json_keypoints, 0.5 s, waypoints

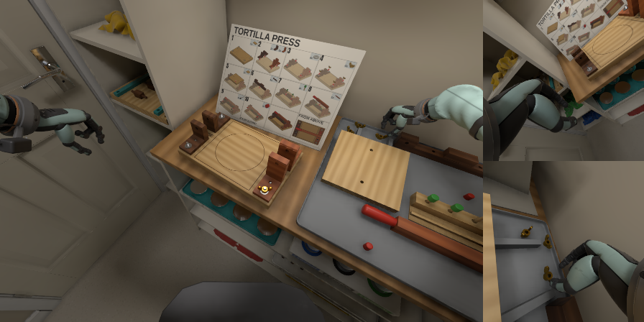R 628 -482 46, 0 0 -100, 99 10 0, 14, tips 12 21 104, 13 57 105, 5 37 63. L 431 336 178, 0 0 -100, -93 36 0, 12, tips 12 -22 104, 13 -57 106, 6 -36 62. Base. Camera 146 1 497, 61 1 -80, 1 -100 0
{"right": {"points": [627.9, -482.4, 165.8, 611.1, -483.8, 45.8, 644.6, -480.4, 45.8], "thumb": [12.4, 20.6, 104.0], "index": [12.8, 57.1, 105.4], "middle": [5.5, 36.7, 62.6]}, "left": {"points": [430.6, 335.8, 297.9, 415.6, 341.8, 177.9, 445.8, 330.2, 177.9], "thumb": [12.4, -21.6, 104.4], "index": [12.6, -56.8, 105.7], "middle": [5.6, -36.3, 62.2]}, "base": [0.0, 0.0, 0.000]}

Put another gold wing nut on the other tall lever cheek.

{"right": {"points": [627.4, -482.9, 138.1, 610.3, -484.4, 18.2, 644.4, -480.9, 18.1], "thumb": [12.2, 20.0, 104.5], "index": [12.4, 57.4, 105.5], "middle": [4.9, 36.7, 62.4]}, "left": {"points": [430.8, 335.7, 297.8, 415.8, 341.7, 177.8, 445.8, 330.2, 177.8], "thumb": [12.0, -21.2, 104.4], "index": [12.6, -57.5, 105.8], "middle": [5.5, -36.7, 61.9]}, "base": [-0.1, 0.0, 0.000]}
